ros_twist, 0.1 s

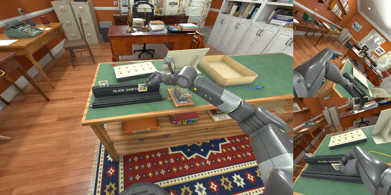R 588 -103 119, 9 78 -62, 99 -15 -5, 0, tips 15 40 124, 16 54 125, 7 44 63, -10 42 56, -22 42 51. L 325 370 336, 71 -67 -20, -69 -73 0, 96, tips 15 12 123, 21 -106 124, 4 -106 125, -13 -107 122, -28 -104 102. Base. Head -10 37. Camera 127 -15 482, 69 -14 -70, -18 -98 2

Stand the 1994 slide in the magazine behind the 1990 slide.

right_twist: {linear: {x: 0.022, y: -0.241, z: -0.001}, angular: {x: 0.00, y: 0.00, z: 0.00}}
right_gripper: {position: 0.000}
right_thumb: {thumb_x: 0.000, thumb_y: 0.000, thumb_z: 0.000}
right_index: {index_x: 0.000, index_y: 0.000, index_z: 0.000}
right_middle: {middle_x: 0.000, middle_y: 0.000, middle_z: 0.000}
right_ring: {ring_x: 0.000, ring_y: 0.000, ring_z: 0.000}
right_little: {little_x: 0.000, little_y: 0.000, little_z: 0.000}
left_twist: {linear: {x: 0.000, y: 0.000, z: 0.000}, angular: {x: 0.00, y: 0.00, z: 0.00}}
left_gripper: {position: 0.096}
left_thumb: {thumb_x: 0.000, thumb_y: 0.000, thumb_z: 0.000}
left_index: {index_x: 0.000, index_y: 0.000, index_z: 0.000}
left_middle: {middle_x: 0.000, middle_y: 0.000, middle_z: 0.000}
left_ring: {ring_x: 0.000, ring_y: 0.000, ring_z: 0.000}
left_little: {little_x: 0.000, little_y: 0.000, little_z: 0.000}
cmd_vel: {linear: {x: 0.000, y: 0.000}, angular: {z: 0.00}}
head: {pan: 0.00, tilt: 0.00}
